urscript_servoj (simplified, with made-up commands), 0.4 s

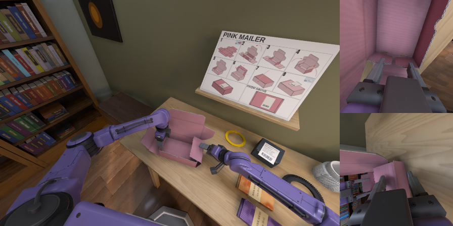R joints 34 60 118 120 -127 -41 92, 490 -110 80, 53 54 -65, -9 -73 -68, 61. L joints 57 38 111 99 -76 -115 -2, 490 143 82, 0 0 -100, -99 11 1, 64. Torso joints 748. Base. Camera 126 17 706, 69 16 -71, 22 -98 0
right: servoj([0.5888, 1.0387, 2.0515, 2.0984, -2.2129, -0.7129, 1.6057])
right: rq_move(91)
left: servoj([1.0001, 0.6673, 1.9436, 1.7356, -1.3312, -2.0116, -0.0379])
left: rq_move(81)
set_torso([0.748])
set_base([0.000, 0.000, 0.0000])

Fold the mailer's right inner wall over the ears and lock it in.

right: servoj([0.6363, 0.9700, 2.0301, 2.0757, -2.2007, -0.8359, 1.6209])
right: rq_move(99)
left: servoj([0.9840, 0.6647, 1.9445, 1.7232, -1.3587, -1.9908, -0.0593])
set_base([0.000, 0.000, 0.0002])
